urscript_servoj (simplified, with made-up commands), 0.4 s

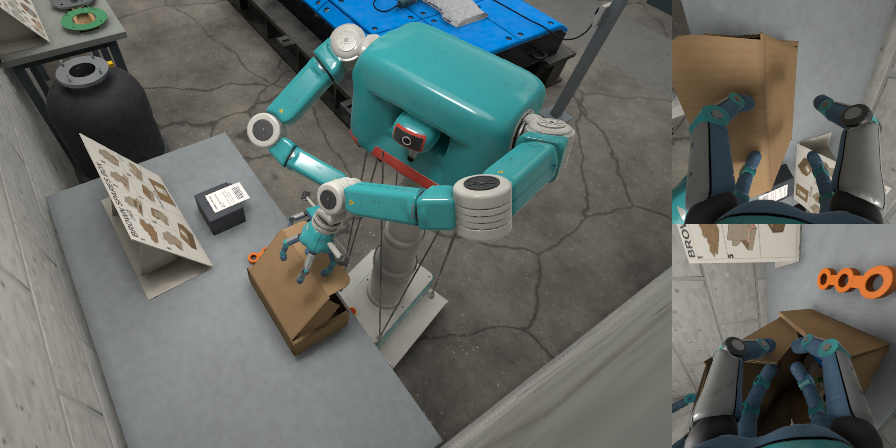R joints 53 25 -96 113 -13 -111 -21, 424 -126 974, 90 -22 -37, -9 75 -66, 28, tips 0 -21 122, 20 0 122, 0 20 122, -20 0 122. L joints 103 25 -100 92 79 -57 -56, 500 -4 1079, 39 -10 -92, 80 53 28, 85, tips 0 49 123, 49 0 123, 0 -49 123, -50 0 123. Torso joints 587. Base. Camera 874 370 1953, -47 -37 -80, -66 75 5
right: servoj([0.9280, 0.4442, -1.6820, 1.9709, -0.2288, -1.9434, -0.3654])
right: rq_move(199)
right: set_thumb([0.000, -0.021, 0.122])
right: set_index([0.020, 0.000, 0.122])
right: set_middle([0.000, 0.020, 0.122])
right: set_ring([-0.020, 0.000, 0.122])
left: servoj([1.7931, 0.4437, -1.7526, 1.6054, 1.3806, -0.9969, -0.9694])
left: rq_move(83)
left: set_thumb([0.000, 0.049, 0.123])
left: set_index([0.049, 0.000, 0.123])
left: set_middle([0.000, -0.049, 0.123])
left: set_ring([-0.050, 0.000, 0.123])
set_torso([0.587])
set_base([0.000, 0.000, 0.0000])

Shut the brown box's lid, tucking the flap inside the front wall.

right: servoj([0.8749, 0.5317, -1.6304, 2.1539, -0.2466, -2.0051, -0.4395])
right: rq_move(135)
right: set_thumb([0.000, -0.036, 0.123])
right: set_index([0.036, 0.000, 0.123])
right: set_middle([0.000, 0.037, 0.124])
right: set_ring([-0.036, 0.000, 0.123])
left: servoj([1.7950, 0.4438, -1.7517, 1.6057, 1.3822, -0.9985, -0.9698])
left: rq_move(82)
left: set_thumb([0.000, 0.050, 0.123])
left: set_ring([-0.049, 0.000, 0.123])
set_torso([0.586])
set_base([0.000, 0.000, 0.0003])
